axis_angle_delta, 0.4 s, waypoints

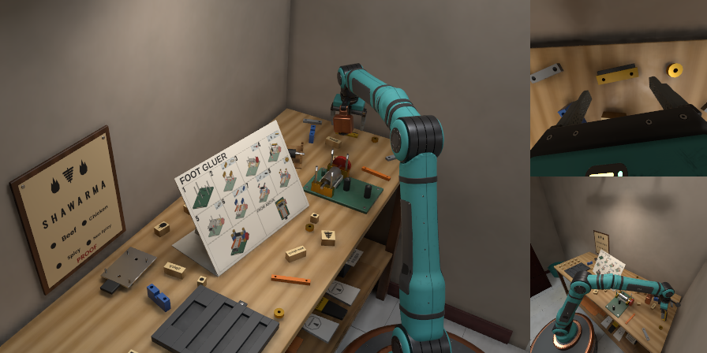R 608 -656 57, 4 -20 -98, -98 -19 0, 103. Base. Camera -43 1081 1110, 41 -70 -58, -86 -51 2

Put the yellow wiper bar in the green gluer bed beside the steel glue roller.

position: 0.2 -0.6 -4.1; rotation: 0.03 -0.10 -0.99 0.5; gripper: 10.3
base: 0.0 0.0 0.0
